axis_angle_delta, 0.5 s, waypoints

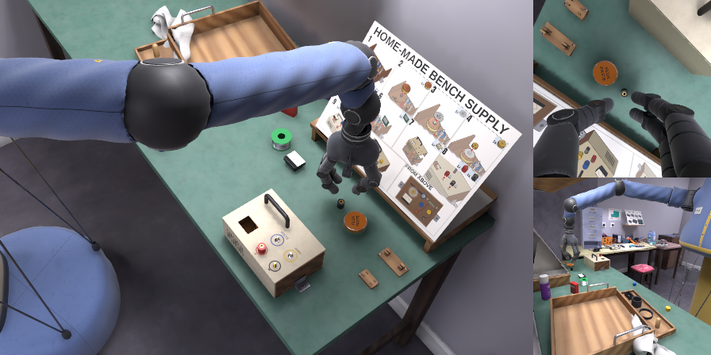R 954 -287 95, 1 0 -100, -85 52 -1, 26, tips 0 -25 177, 15 24 179, -15 24 179. Base. Camera 609 -993 1159, 13 58 -80, 98 -22 0

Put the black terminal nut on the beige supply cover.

position: -0.1 0.2 -7.4; rotation: -0.12 0.23 0.97 1.9; thumb: 0.0 0.0 0.0; index: 0.0 0.0 0.0; middle: 0.0 0.0 0.0
base: 0.0 0.0 0.0
